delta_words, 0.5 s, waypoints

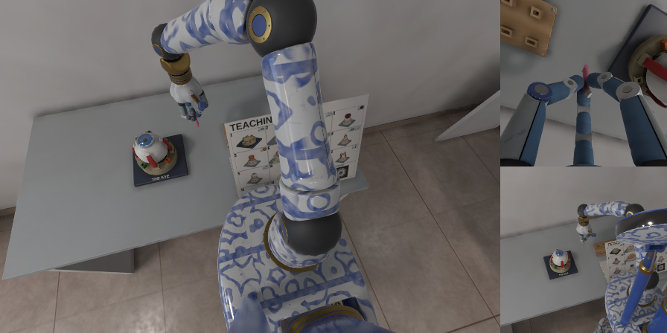R -181 602 487, 3 100 -2, -99 3 -14, 7, tips 0 -8 147, 11 7 148, -11 7 149. Base. Head -15 64. Camera 761, 0 90 44, 100 0 0

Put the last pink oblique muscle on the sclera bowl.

R left 89 up 22 near 5 ccw 44 close 3t500499500i497500499m503500499 B500500500 E500500
